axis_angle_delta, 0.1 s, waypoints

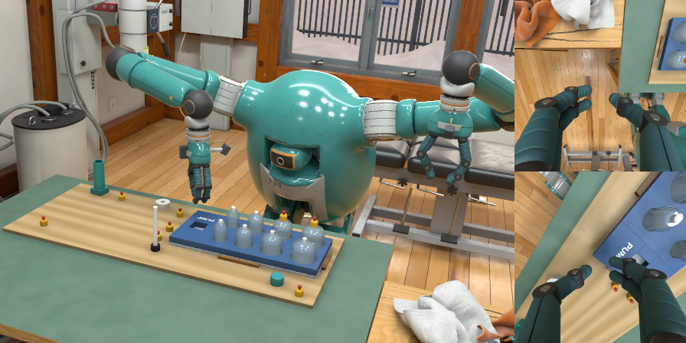R 419 -154 85, 1 2 -100, 70 71 2, 24, tips 0 -21 145, 12 20 147, -12 20 146. L 372 418 243, 1 0 -100, 0 -100 0, 24, tips 0 21 146, 12 -20 147, -12 -20 147. Base. Camera 1638 483 690, -87 -34 -36, -39 92 6

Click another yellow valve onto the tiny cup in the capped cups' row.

right position: -0.2 -4.6 -2.6; rotation: -0.13 0.06 -0.99 7.3; gripper: 2.4; thumb: 0.0 0.0 0.0; index: 0.0 0.0 0.0; middle: 0.0 0.1 0.0
left position: -0.1 -0.1 0.0; rotation: -0.36 0.93 0.07 0.5; gripper: 2.5; thumb: 0.0 0.0 0.0; index: 0.0 0.0 0.0; middle: 0.0 0.0 0.0
base: 0.0 0.0 0.0
